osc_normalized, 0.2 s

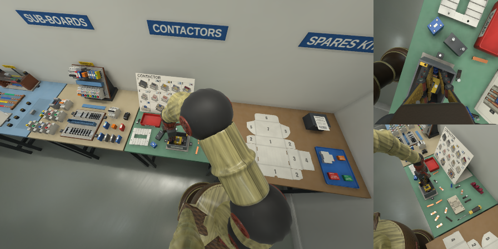R 314 469 74, -3 3 -100, 75 67 0, 17. Camera 35 224 929, 43 20 -88, 43 -90 0

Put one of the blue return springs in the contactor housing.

[0.000, 0.002, 0.028, 0.000, 0.000, 0.000, 0.74]
